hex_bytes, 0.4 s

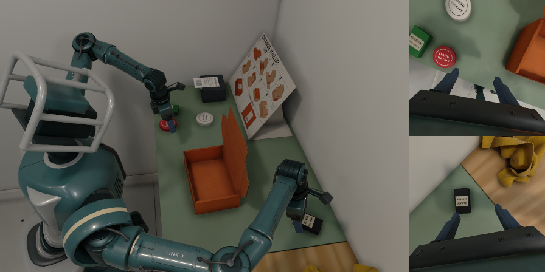R 300 879 528, 30 95 -7, -33 3 -94, 79. L -128 866 933, 17 98 6, 32 0 -95, 79. Base. Camera 991, 0 71 70, 100 -1 0

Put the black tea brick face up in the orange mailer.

8E458A95A7C18089A448E80080080080080080048E800800800
